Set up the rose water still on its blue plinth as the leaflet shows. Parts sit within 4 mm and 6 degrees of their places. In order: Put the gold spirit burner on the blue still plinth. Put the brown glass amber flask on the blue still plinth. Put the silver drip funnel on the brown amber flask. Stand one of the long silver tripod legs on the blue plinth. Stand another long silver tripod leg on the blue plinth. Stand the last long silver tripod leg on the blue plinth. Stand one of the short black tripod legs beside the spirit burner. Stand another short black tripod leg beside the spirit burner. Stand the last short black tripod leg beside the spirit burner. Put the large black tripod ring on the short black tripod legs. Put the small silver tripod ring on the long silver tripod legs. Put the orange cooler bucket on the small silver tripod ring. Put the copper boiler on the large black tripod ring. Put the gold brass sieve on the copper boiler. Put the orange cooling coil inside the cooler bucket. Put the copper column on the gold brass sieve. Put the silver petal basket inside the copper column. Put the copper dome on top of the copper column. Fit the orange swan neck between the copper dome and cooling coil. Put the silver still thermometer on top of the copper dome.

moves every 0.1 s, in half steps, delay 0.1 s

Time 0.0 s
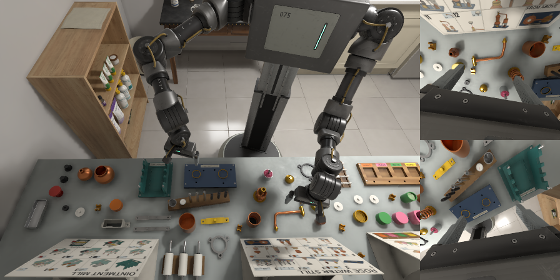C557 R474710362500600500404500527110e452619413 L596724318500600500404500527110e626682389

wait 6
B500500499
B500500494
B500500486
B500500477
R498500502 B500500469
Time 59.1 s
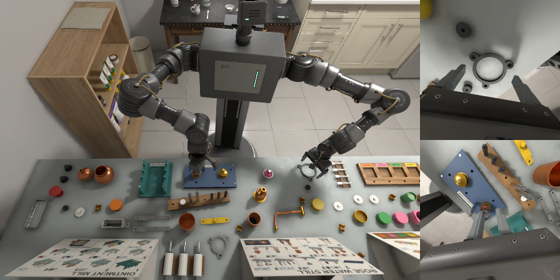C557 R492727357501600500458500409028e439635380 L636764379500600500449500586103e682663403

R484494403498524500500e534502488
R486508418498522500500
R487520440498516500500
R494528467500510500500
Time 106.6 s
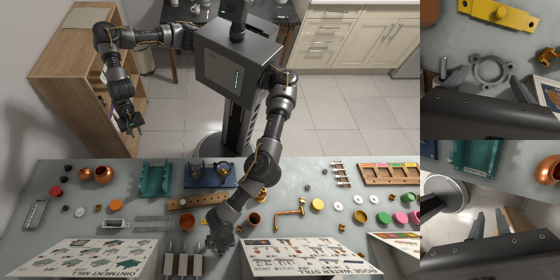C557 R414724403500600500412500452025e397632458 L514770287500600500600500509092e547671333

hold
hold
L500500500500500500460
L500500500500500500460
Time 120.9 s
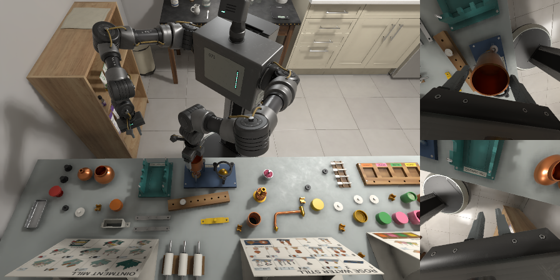C557 R414724403500600500412500452025e397632458 L486726371500600500548500588087e533632342

L500464500
L500442500e515454508
L502430500e519446510
L502448500
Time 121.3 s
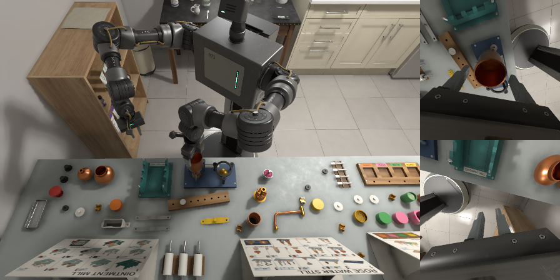C557 R414724403500600500412500452025e397632458 L485718371500600500548500588087e534627343

L502490500
L500516500
hold
hold
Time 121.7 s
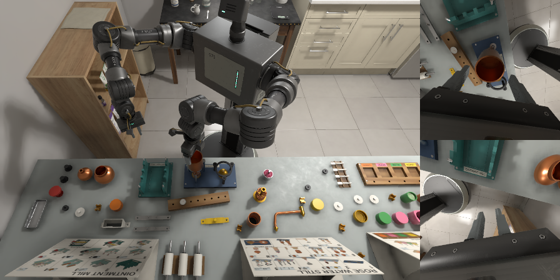C557 R414724403500600500412500452025e397632458 L486715371500600500548500588087e536624344

hold
hold
L500500500
hold
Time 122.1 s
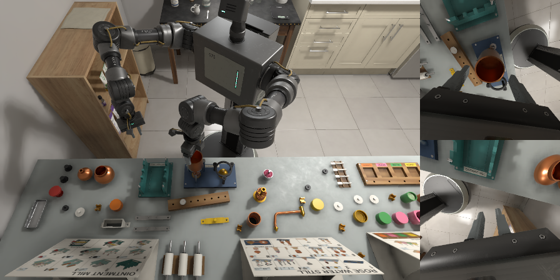C557 R414724403500600500412500452025e397632457 L486715371500600500548500588087e535624344

hold
hold
hold
B500500507
B500500520
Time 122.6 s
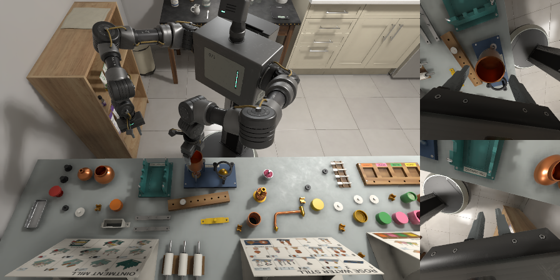C557 R414724403500600500412500452025e397632457 L486715371500600500548500588087e535624344

R502500498 L502500498 B500500534
B500500546
R504498497 B500500557
L504500499 B500500565
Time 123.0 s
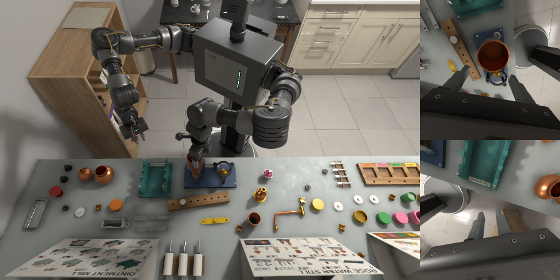C557 R421725392500600500417500444025e400632444 L496715367501600500539500592087e548624344

R502500498 B500500570
B500500573
B500500574
R502498500 B500500570
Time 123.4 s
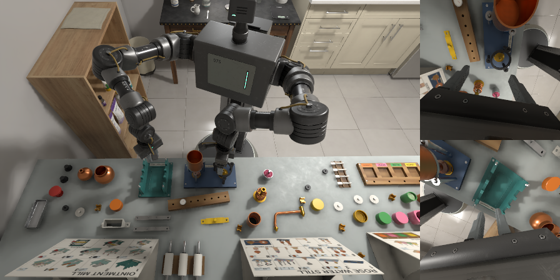C557 R442725369500600500430500428025e410632416 L520715360500600500519500598087e576624349

B500500564
B500500556
B500500546
R496500501 B500500534
